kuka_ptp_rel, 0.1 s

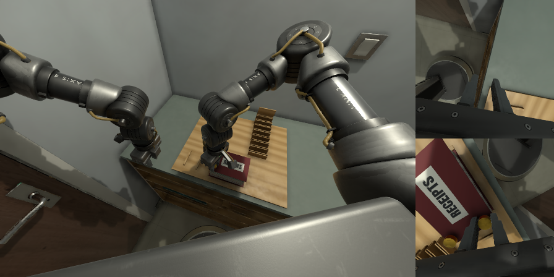R joints 103 9 -115 124 -64 -1 -19, 389 -90 92, 0 0 -100, -65 76 0, 23. L joints 111 13 -124 120 -63 2 -109, 450 160 111, 7 12 -99, 87 -50 0, 26. Torso joints 801. Base. Camera 124 -14 611, 62 -11 -78, -18 -98 0

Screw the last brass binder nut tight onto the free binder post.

R: PTP_REL {A1 -0.46, A2 0.24, A3 0.48, A4 -0.10, A5 -0.48, A6 -0.02, A7 8.01}
R: GRIP(0.0)
